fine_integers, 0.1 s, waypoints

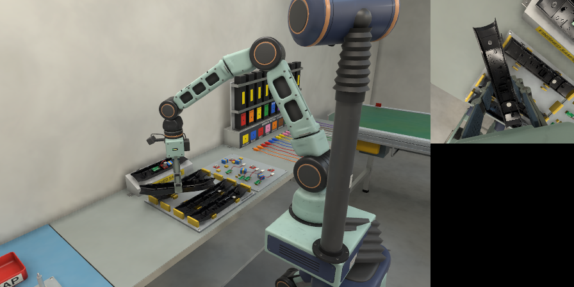R 477 156 899, 0 1 -100, 77 -64 -1, 48. Base. Camera -306 800 1448, 63 -68 -37, -74 -67 -3
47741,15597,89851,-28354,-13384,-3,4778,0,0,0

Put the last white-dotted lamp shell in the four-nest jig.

48323,12416,89741,-26665,-16606,110,3817,-41,9,8
